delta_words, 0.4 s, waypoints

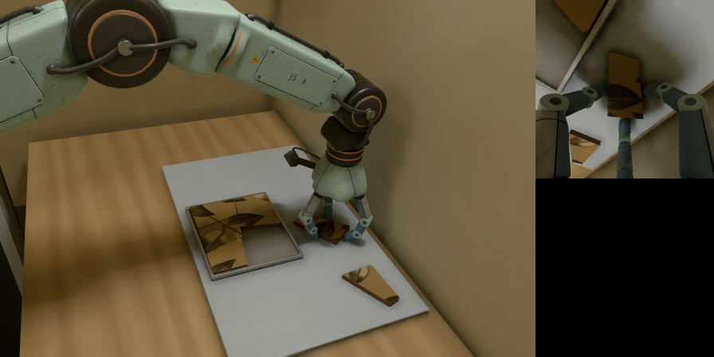R 146 555 621, 0 100 0, 86 0 52, 58, tips 0 -37 147, 32 19 147, -32 18 147. Base. Camera 580, 3 59 81, 100 -6 0

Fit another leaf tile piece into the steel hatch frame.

R down 2 close 21t500512500i490494500m510494500
